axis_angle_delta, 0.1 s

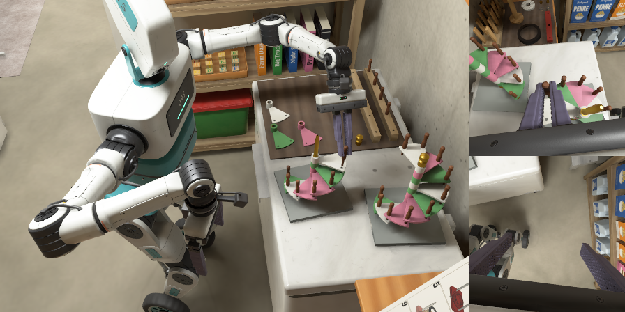R 338 -380 254, 0 0 -100, 0 -100 0, 128. L 614 5 229, 22 -57 -79, -92 -39 2, 11. Base. Camera 603 -910 1248, -21 62 -76, 96 26 -6

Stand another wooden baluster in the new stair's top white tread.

right position: 0.0 0.0 0.0
left position: 0.0 0.1 -0.2; gripper: 0.9
base: 0.0 0.0 0.0
